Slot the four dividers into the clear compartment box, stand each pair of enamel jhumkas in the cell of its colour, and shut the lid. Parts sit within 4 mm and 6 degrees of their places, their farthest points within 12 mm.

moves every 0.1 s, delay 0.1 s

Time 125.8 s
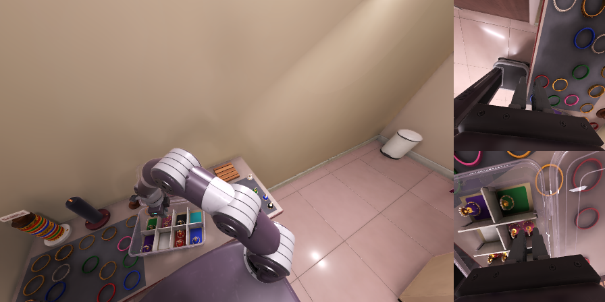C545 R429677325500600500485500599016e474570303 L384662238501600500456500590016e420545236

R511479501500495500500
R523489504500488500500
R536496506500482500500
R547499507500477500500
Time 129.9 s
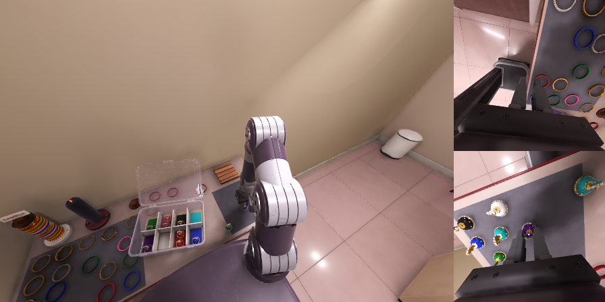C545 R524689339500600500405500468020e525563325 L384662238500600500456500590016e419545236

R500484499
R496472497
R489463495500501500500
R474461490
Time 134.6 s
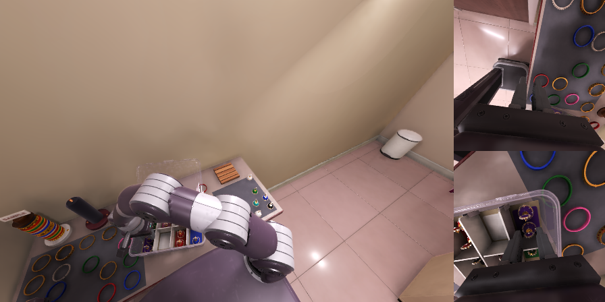C545 R416686302500600500401500486031e464579291 L386663241500600500459500591016e421545237

R507464504 L516503536500513500500
R515467511 L522504547500516500500
R525476517 L527505552501518500500
R538487521500499500500 L532505553501520499500
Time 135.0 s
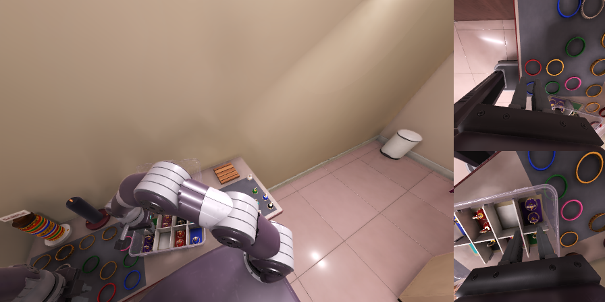C545 R422673307500600500401500486031e472568292 L394665260499600499481501598016e423546246

R550496521 L536504550501521499500
R558500518499499499500 L540502546502521500500
R563500515498499499500 L545502542502521499500
R564499513498498499500 L551501536501520499500
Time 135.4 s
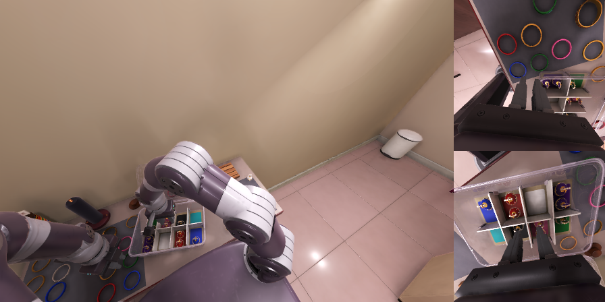C545 R445672315499600498401499485031e485559297 L411666281499600499513501599016e429547256

R564500511498498499500 L555500531501519499500
R563500510498499498500 L556500526501518499500
R563500509498498498500 L558501523501517498514
R564500509 L560502522501517498500
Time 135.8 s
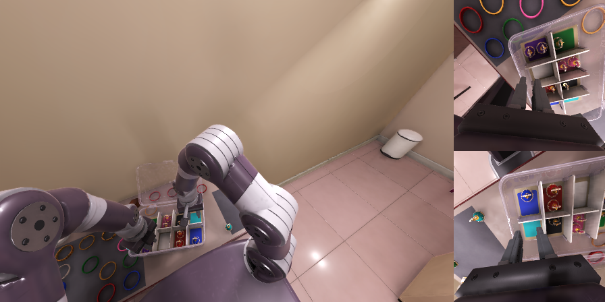C545 R473672319500600494402499482031e499553301 L435667293499600499539501592019e441547263

R563500509499499499500e529491510 L560502521501516498500e514503506
R563500509498498498500 L560502520501514498500
R563500509498498498500 L561503519500514499500
R563501510498498498500 L561503519500514499500
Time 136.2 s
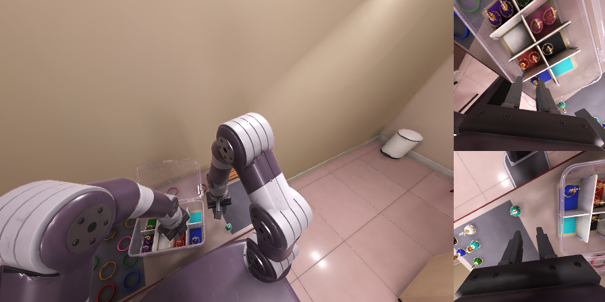C545 R500672323500600491402498480031e513550305 L461668302499600499559501580030e453551268

R564501510498498498500 L562504519501513498500
R560502508 L559506518501512498500
R554504507499499498500e515501503 L555507516500511499500e532512519
R547506506499498497500e524506513 L548508514500510499500e519506512
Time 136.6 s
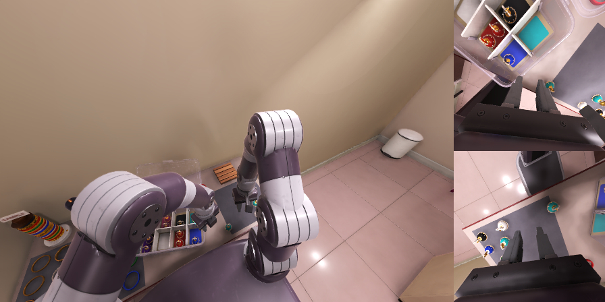C545 R525673327500599488403498478031e526550308 L487671310498600500573501568030e468557275

R541508506499499498500e512503510 L540511511500509498500e524516513
R530509505499499498500e517509514 L530513508500506499500e513509507
R521510503e508504509 L521513506500504499500e515514509
R512510501e508508512 L511511504500503499500e507507505
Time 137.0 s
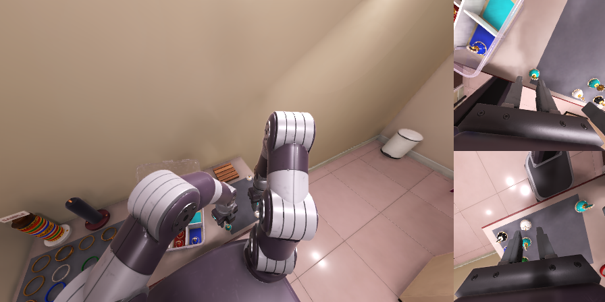C545 R539677329502599487403498476031e534554314 L501676314499600499580501560030e476564279

R505507500500500499500 L505508501e505508504
R501503500 L501504500e503504501
Le501502501
hold
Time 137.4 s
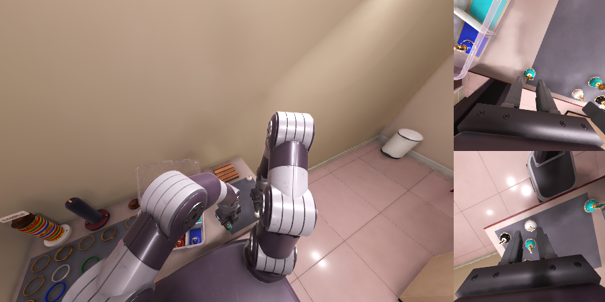C545 R540679329502599487403499476031e535555316 L502678314500600500581500559030e478566280

hold
hold
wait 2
R498499499 L498499498
hold
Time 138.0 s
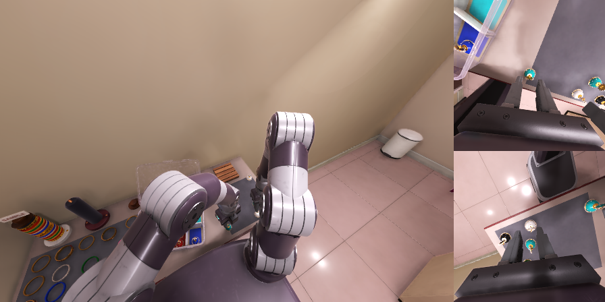C545 R540680329502599487403499476031e535555316 L502678314500600500581500559030e477566280

hold
hold
L500504498
L501510498500501500500
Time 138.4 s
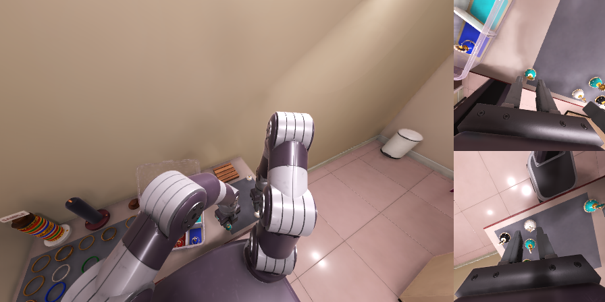C545 R540679329502599487403499476031e535555316 L502679314500600500581500559030e478566281

L501515498
L500516499
L500514499
L500512499
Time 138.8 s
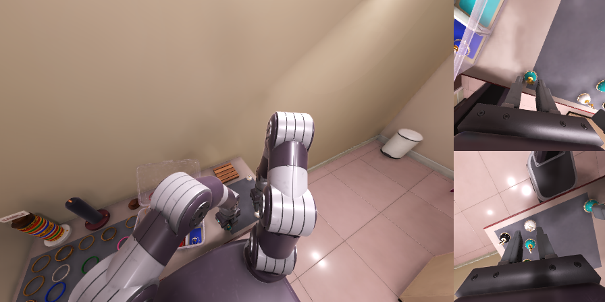C545 R540680329502599487403499476031e535555316 L502686314500600499581501558030e480571283

L499508498
L499504499
hold
L500500499501500500470
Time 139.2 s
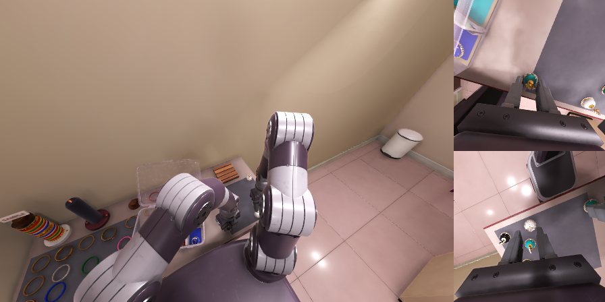C545 R540679329502599487403499476031e535555316 L502689314500600499581501558030e481572284

hold
L499499499
hold
L499498499
L500492499
